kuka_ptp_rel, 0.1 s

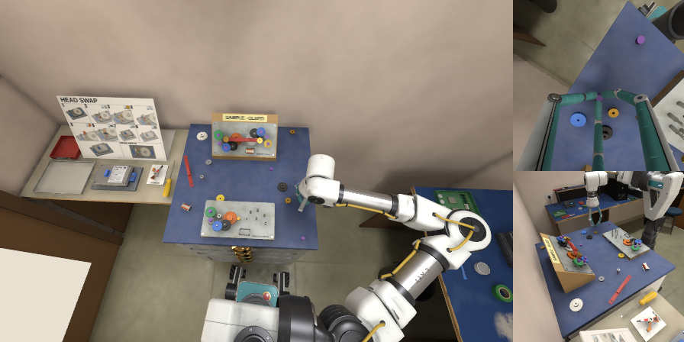R joints 106 51 -95 134 98 -88 -18, 452 -145 34, 0 0 -100, -18 98 0, 9, tips 0 -9 199, 10 6 199, -10 5 199. Torso joints 292. Base. Camera 114 0 904, 47 7 -88, 13 -99 -1

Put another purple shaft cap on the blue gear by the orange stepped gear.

PTP_REL {A1 0.93, A2 -2.47, A3 1.11, A4 0.19, A5 1.73, A6 -0.12, A7 2.74}
GRIP(0.0)
